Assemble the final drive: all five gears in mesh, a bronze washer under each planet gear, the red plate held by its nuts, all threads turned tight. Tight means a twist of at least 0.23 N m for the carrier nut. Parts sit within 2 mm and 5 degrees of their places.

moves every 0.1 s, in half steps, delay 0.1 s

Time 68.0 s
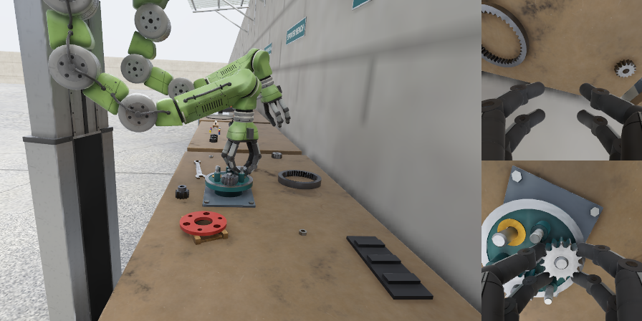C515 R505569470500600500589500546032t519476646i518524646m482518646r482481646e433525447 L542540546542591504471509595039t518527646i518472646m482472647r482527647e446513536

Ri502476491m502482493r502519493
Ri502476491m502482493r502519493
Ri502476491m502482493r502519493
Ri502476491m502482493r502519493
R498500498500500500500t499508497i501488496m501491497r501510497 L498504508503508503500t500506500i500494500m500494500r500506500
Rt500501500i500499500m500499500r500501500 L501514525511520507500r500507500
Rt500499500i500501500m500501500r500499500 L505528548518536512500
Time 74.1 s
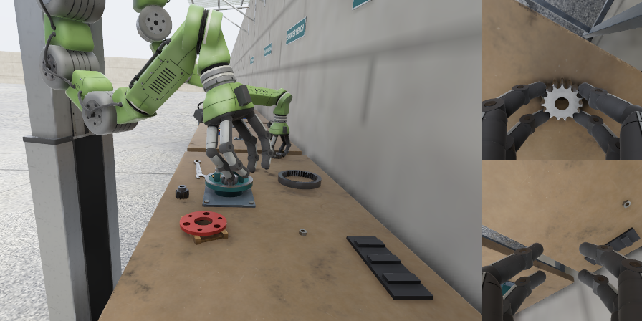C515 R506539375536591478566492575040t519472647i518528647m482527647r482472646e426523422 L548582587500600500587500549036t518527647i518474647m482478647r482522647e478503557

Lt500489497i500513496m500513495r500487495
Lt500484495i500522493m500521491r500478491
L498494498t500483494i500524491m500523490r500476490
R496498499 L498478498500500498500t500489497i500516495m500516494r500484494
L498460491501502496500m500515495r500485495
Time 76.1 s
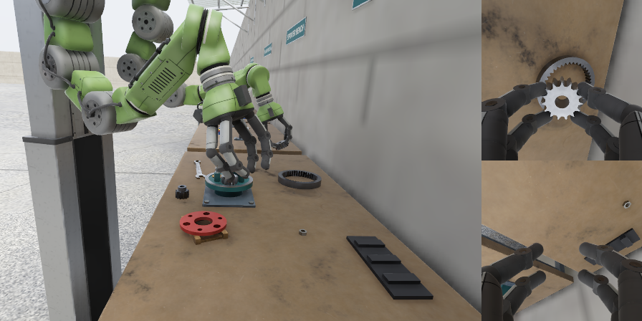C515 R506539375536591478565492575040t519472647i518528647m482527647r482472646e426523422 L538554508541591493591459505032t520524646i518476646m482482646r482519646e439517529

L458484404494520501500
L463488420496516501500
L470490434498512502500
L478494452498510502500
L485494468
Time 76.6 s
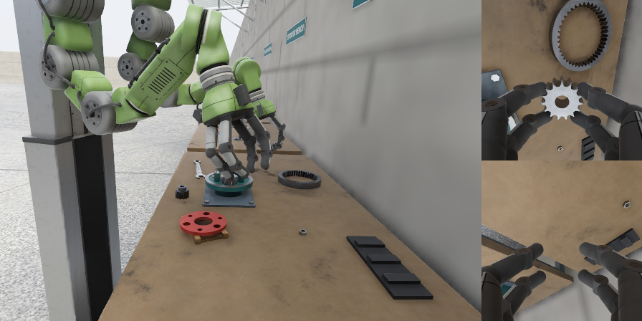C515 R506539375536591479565492575040t519472647i518528647m482527647r482472646e426523422 L529551487539591485591460494032t520524646i518476646m482482646r482519646e437516526

L491496486498504500500t498484494i501523491m501519492r501481492
Li501523491m501519492r501481492e500492500
Li501523491m501519492r501481492
Li501523491m501520492r501481492
Li501523491m501519492r501481492
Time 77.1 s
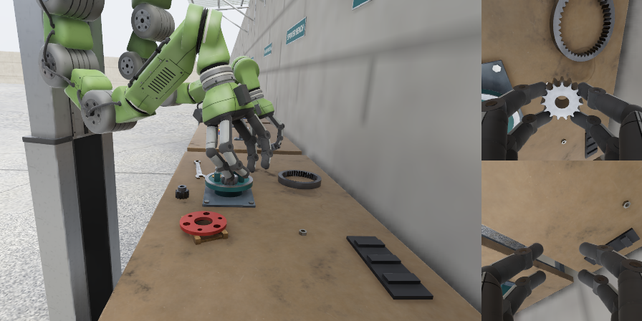C515 R506539375536591479565492575040t519472647i518528647m482527647r482472646e426522422 L528551485539591483591460493032t519524646i518476646m482481646r482519646e436516526

Li501523491m501519492r501481492
L500498502i501523491m501519492r501481492
Li502523491m502519492r502481492
Li502523491m502519492r502481492
Li502523491m502519492r502481493
Li502523491m502519492r502481493
Li502523491m502519493r502481493
Li502523491m502519493r502481493 B496500497
Li502523491m502519493r502481493 B485502487
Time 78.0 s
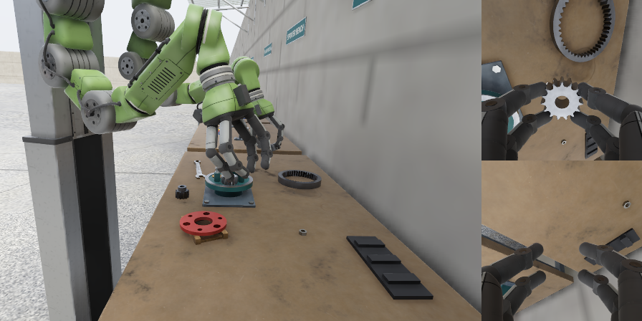C515 R505539375536591479565492575040t519472647i518528647m482527647r482472646e425522422 L528551485539591483591460493032t519524646i518476646m482481646r482519646e436516526

Li502523491m502519492r502481493 B471505473
Li502523491m502519492r502481493 B457507461
Li502523491m502519492r502481493 B447509452
Li502523491m502519493r502481493 B441510448
Li502523491m502519493r502481493 B443510449
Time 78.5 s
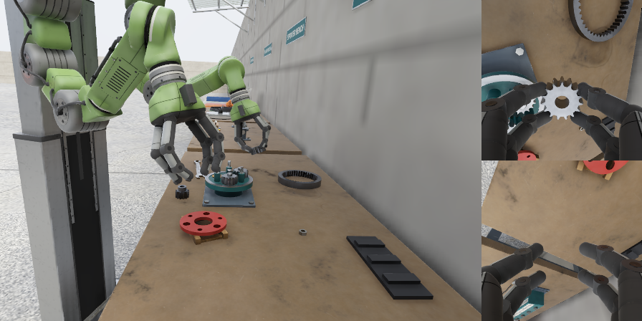C515 R471539369533591474574492566040t519472647i518528647m482528647r482472646e394522427 L508551476536591479590460481032t519524646i518476646m482481646r482519646e419516529

Li502523491m502519493r502481493 B450508455
Li502523491m502519492r502481493 B461506464
Li502523491m502520492r502481493 B475504476
Li502523491m502520492r502481493
L509504498i502523491m502519492r502481493
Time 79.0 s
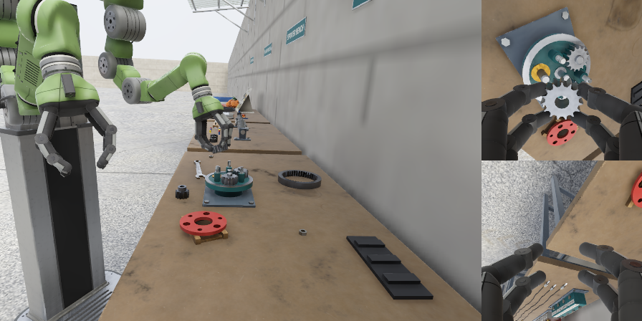C515 R434538369530591470582491556040t519472647i518528647m482528647r482472646e371522433 L485550469534590474586459470031t519524646i518476646m482481646r482519646e408516532

Li502523491m502519492r502481493
Li502523491m502519493r502481493
Li502523491m502519493r502481493
Li502524491m502519493r502481493
Li502524491m502519493r502481493
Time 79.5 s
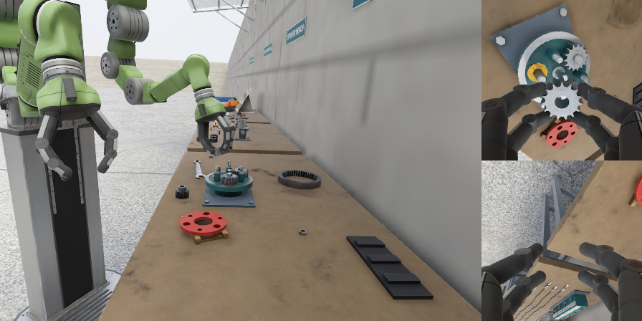C515 R437539368529591470582492556040t519472647i518528647m482528647r482472646e371522433 L487551469533591474586460470031t519524646i518476646m482481646r482519646e407516532

Li502524491m502519493r502481493
Li502524491m503519493r503481493
Li503524491m503519493r503481493
Li503524491m503519493r503481493
L498502502506500508500i503524491m503519493r503481493
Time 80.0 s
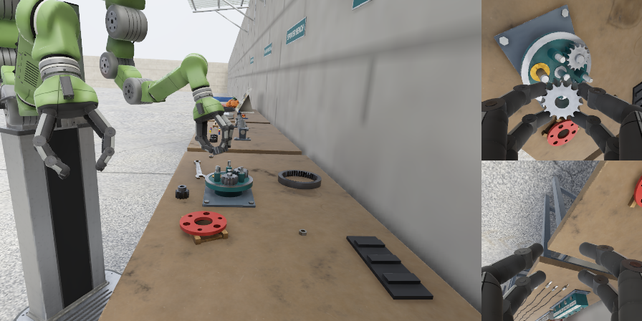C515 R436539368529591470582492556040t519472647i518528647m482528647r482472646e371522433 L487551469533591474586460470031t519524646i518476646m482481646r482519646e408516532

L498508502516500520500i503524491m503519493r503481493
L502516500524500530500i503524491m503519493r503481493
L504522499530500538500i503524491m503519493r503481493
L504520499528500537500i503524491m503519493r503481493
L502514498520498529500i503524491m503519493r503481493
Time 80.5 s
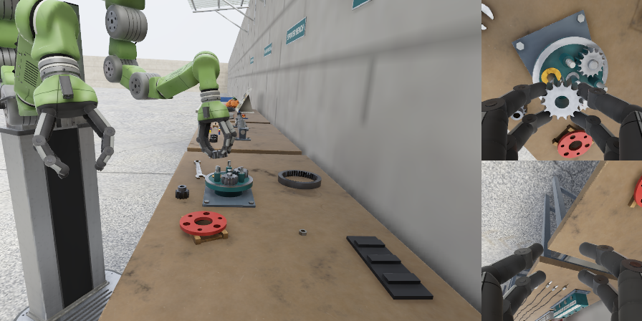C515 R436539368529591470582492556040t519472647i518528647m482528647r482472646e371522433 L486556469510599492593487465031t519524646i518476646m482481646r482519646e422507520

L498506502513498517500i503524491m503519493r503481493
L495500503i503524491m503519493r503481493
Li503524491m503519493r503481493
Li503524491m503519493r503481493
Li503524491m503519493r503481493
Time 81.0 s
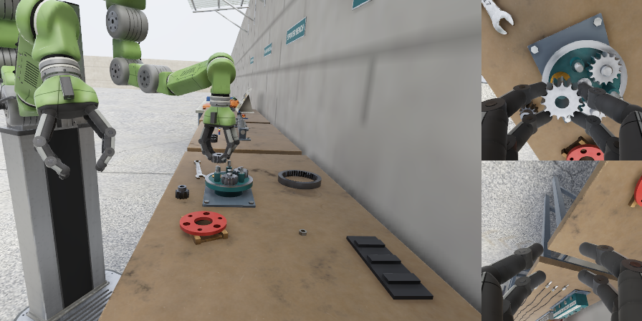C515 R436539368529591470582492556040t519472647i518528647m482528647r482472646e371522433 L486557469500600500594500465031t519524646i518476646m482481646r482519646e426504517

L500502502i503524491m503519493r503481493
L500506502i503524491m503519493r503481493
L498508502i503524491m503519493r503481493
L498508502500502500500i503524491m503519493r503481493
L497508503i503524491m503519493r503481493
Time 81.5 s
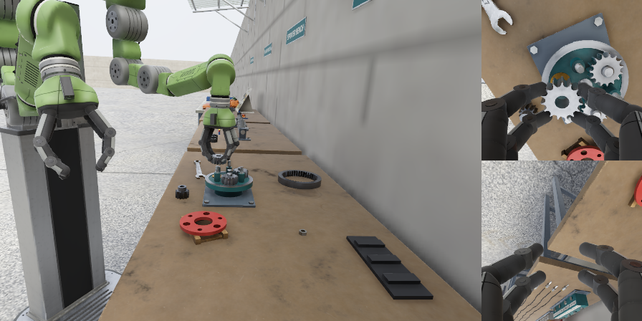C515 R436539368529591470582492556040t519472647i518528647m482528647r482472646e371522433 L486559469500600500594500465031t519524646i518476646m482481646r482519646e426505517

L497508503t498483494i503524491m503519493r503481493
L498508502i503524491m503519493r503481493
L498508502i503524491m503519493r503481493
L498508502i503524491m503519492r503481493
L498508502i503524491m503520492r503481493
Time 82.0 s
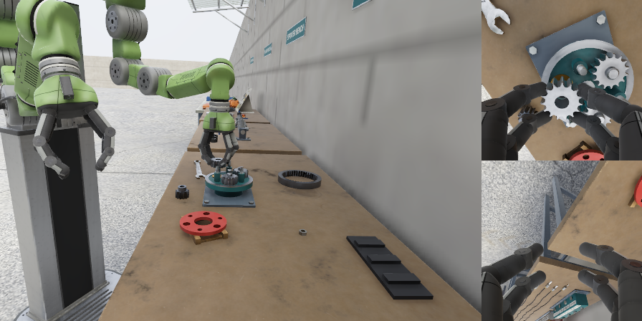C515 R436539368529591470582492556040t519472647i518528647m482528647r482472646e371522433 L486562469500600500593500464031t518524646i518476646m482481646r482519646e426506517

L498508502i503524491m503520492r503481493
L500508502i503524491m503520492r503481493
L500508502i503524490m503520492r503481493
L499508504i503524490m503520492r503481493
L497508503i503524491m503520492r503481493
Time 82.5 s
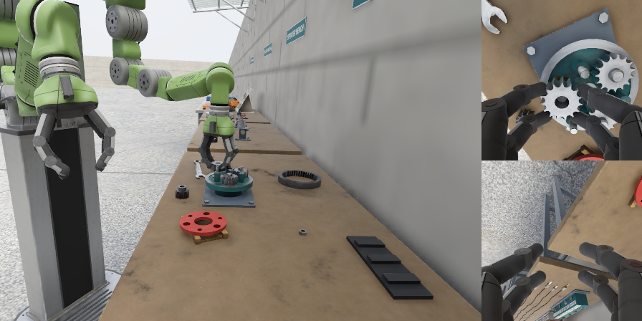C515 R436539368529591470582492556040t519472647i518528647m482528647r482472646e371522433 L486565469500600500593500464031t518524646i518476646m482481646r482519646e426507517

L500510502i503524491m503520492r503481493
L500510502i503524491m503519492r503481493
L500508502i503524491m503520492r503481493
L497508503i503524491m503520492r504481493
L497510503i503524491m503520492r504481493
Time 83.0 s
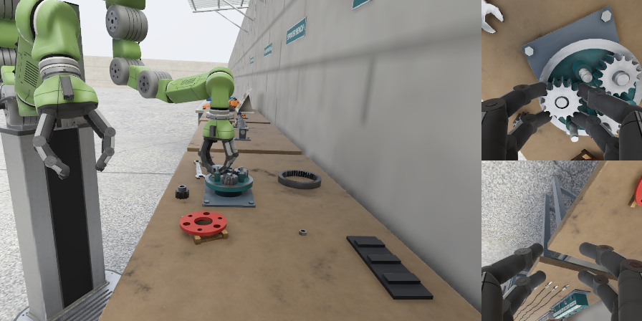C515 R436539368529591470582492556040t519472647i518528647m482528647r482472646e371522433 L486568469500600500593500464031t518524646i518476646m482481646r482519646e426509517

L500508502i503524491m503520492r504481493
Li503524491m503520492r504481493
Li503524491m503520492r504481493
Li503524491m503520492r504481493
Li503524491m503520492r504481493
Rt500497501i500503501m500503501r500497501 Li503524491m503520492r504481493
Rt500485503i500515503m500515503r500485503 Li503524491m503520492r504481493
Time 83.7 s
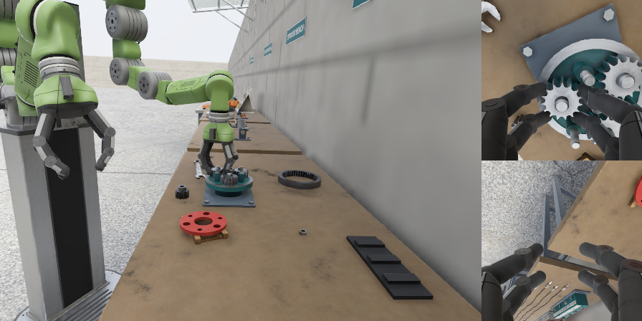C515 R436539368529591470582492556041t519471647i518529647m482528647r482472647e371522433 L486569469500600500593500464031t518524646i518476646m482481646r482519646e426509517

Rt500471503i500531503m500531503r500469503 Li503524491m503520492r503481493
Rt500464500i500539500m500540500r500461500 Li503524491m503520492r503481493
Rt500470497i500532497m500532497r500468497 Li503524490m503520492r503481493
Rt500482496i500518496m500518496 Li503524490m503520492r503482493
Li503524490m503520492r503482493
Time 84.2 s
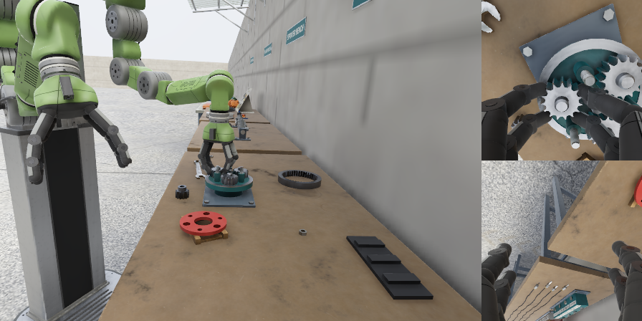C515 R436539368529591470582492556126t519427647i518573647m482572647r482427647e371522433 L486569469500600500593500464031t518524646i518476646m482481646r482519646e426509517

Li503524490m503520492r503482493
Li503524490m503520492r503481493
R499498506t500507500i500497500m500497500r500503500 Lt499488496i502517494m503514495r503487496
R503502521500494500500t500513500i500491500m500491500r500509500 Lt500496499i501505499m501504499r501496499
R511506541500486502500t500512500i500488500m500488500r500511500 Lt500501500i500499500m500499500r500501500
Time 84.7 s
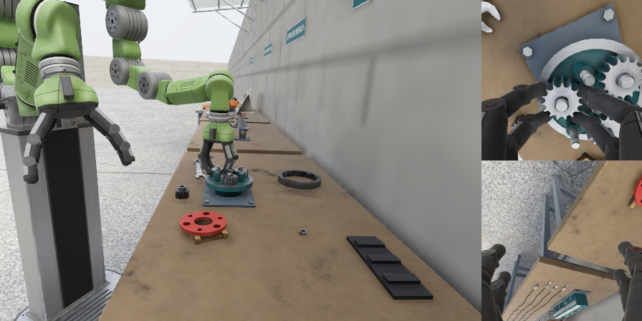C515 R436539370530591471581492557121t519433647i518570647m482569647r482430647e370522434 L486569469500600500593500464032t518524646i518475646m482480647r482520647e426509517

R518512564500480502500t500509500i500489500m500489500r500510500 Lt500501500i500499500m500499500r500501500
R524518583500474502500t500506500i500489500m500489500r500510500 Lt500502500i500499500m500499500r500501500
R529522599498468502500i500489500m500489500r500510500 L498500502t500502500i500499500m500499500r500502500
R531524606498466502500t500504500i500489500m500489500r500510500 Lt500503500i500498500m500498500r500502500
R533528608500464502500t500505500i500489500m500489500r500510500 Lm500498499r500502499
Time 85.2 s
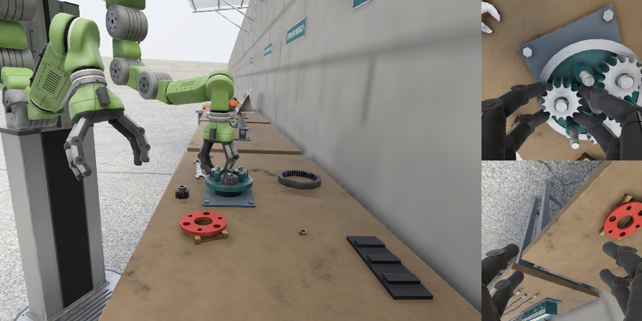C515 R443544392534591477565495576092t519444647i518552647m482552647r482447647e366526443 L486569469500600500593500464039t519528646i518473646m482477647r482523647e426509517

R531530608500464502500t500507499i500489495m500489495r500510498
R531532608498464502500t500508500i500489491m500489491r500510495 Lt500499500m500496500r500504500
R531534608498466502500t500508499i500488485m500488485r500512489 L498494502i500501500
R531538606500466500500t500509496i500489488m500489488r500512485 L498478502r500505501
R532540604500466500500t500509492i500490492m500490492r500511488 L500460502
